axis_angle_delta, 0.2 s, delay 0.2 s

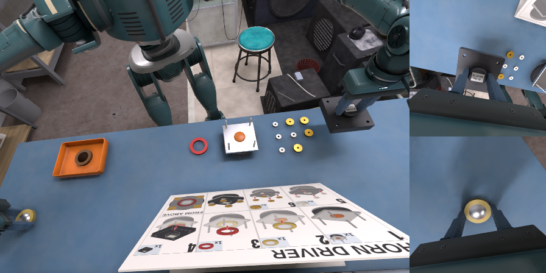R 405 -613 16, -1 0 -100, -85 -52 1, 56. L 571 342 130, -1 0 -100, -35 -94 0, 41. Base. Camera 705 -56 587, -45 8 -89, 41 90 -13

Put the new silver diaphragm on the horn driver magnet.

right position: 0.0 0.1 2.1; rotation: 0.34 -0.57 0.75 0.3; gripper: 4.7
left position: 0.0 0.0 0.0; gripper: 2.5
base: 0.0 0.0 0.0
